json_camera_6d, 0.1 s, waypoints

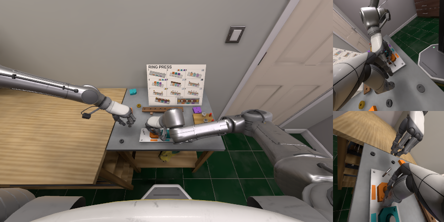R -73 127 648, -2 63 77, -87 -40 30, 3, tips 18 37 121, 19 64 122, 7 48 68, -11 47 60. L -219 71 612, 0 64 77, -100 0 0, 16, tips 16 -34 134, 25 -66 136, 7 -67 135, -11 -43 72. Base. Head 0 50. Camera 607, 0 -64 -77
{"right": {"position": [-0.073, 0.127, 0.648], "rotation": [-0.497, 0.665, -0.558, -0.868, -0.396, 0.301], "gripper": 0.003, "thumb": [0.018, 0.037, 0.121], "index": [0.019, 0.064, 0.122], "middle": [0.007, 0.048, 0.068], "ring": [-0.011, 0.047, 0.060]}, "left": {"position": [-0.219, 0.071, 0.612], "rotation": [0.000, 0.767, -0.642, -1.000, -0.002, -0.003], "gripper": 0.016, "thumb": [0.016, -0.034, 0.134], "index": [0.025, -0.066, 0.136], "middle": [0.007, -0.067, 0.135], "ring": [-0.011, -0.043, 0.072]}, "base": [0.000, 0.000, 0.000], "head": [-0.001, 0.869]}

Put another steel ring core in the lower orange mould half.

{"right": {"position": [-0.073, 0.124, 0.645], "rotation": [-0.499, 0.662, -0.560, -0.867, -0.388, 0.313], "gripper": 0.000, "thumb": [0.019, 0.058, 0.113], "index": [0.023, 0.045, 0.112], "middle": [0.007, 0.048, 0.068], "ring": [-0.011, 0.047, 0.060]}, "left": {"position": [-0.219, 0.071, 0.613], "rotation": [0.009, 0.764, -0.645, -1.000, 0.010, -0.002], "gripper": 0.017, "thumb": [0.016, -0.034, 0.135], "index": [0.025, -0.066, 0.136], "middle": [0.007, -0.067, 0.135], "ring": [-0.011, -0.044, 0.071]}, "base": [0.000, -0.001, -0.001], "head": [-0.011, 0.868]}
